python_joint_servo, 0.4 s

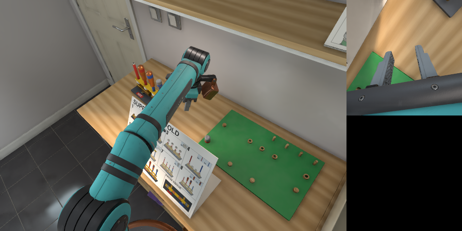R joints -23 6 88 11 93 58, 623 289 169, -19 13 -97, 58 82 0, 38. Base. Camera 269 -178 833, 32 54 -78, 76 -64 -13
arm.servo_j([-0.405, 0.099, 1.531, 0.197, 1.627, 1.019])
arm.gripper.move(0.038)
base.move(0.000, 0.000, 0.000)

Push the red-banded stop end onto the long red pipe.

arm.servo_j([-0.288, 0.097, 1.628, 0.106, 1.673, 0.392])
